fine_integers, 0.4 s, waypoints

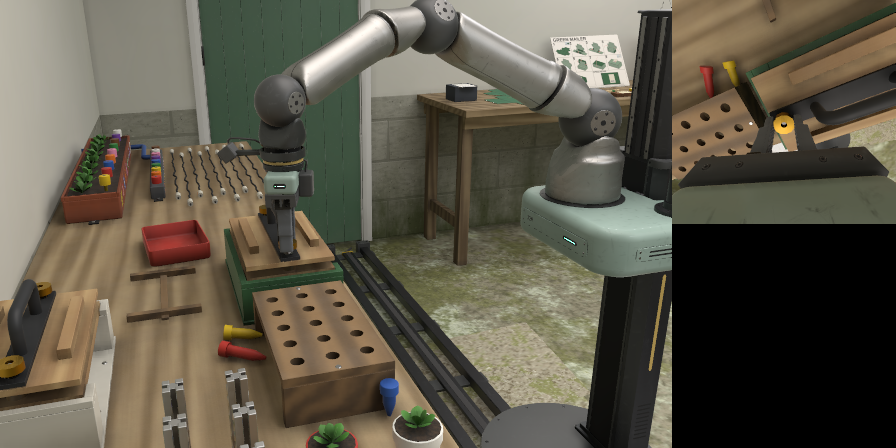R 681 136 123, 0 0 -100, -30 -95 0, 27. Camera 849 1090 486, -24 -91 -33, -96 26 -3
68126,13608,12296,31034,-4807,-8,2717

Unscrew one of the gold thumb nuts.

68131,13631,12216,31025,-4843,-6,3917
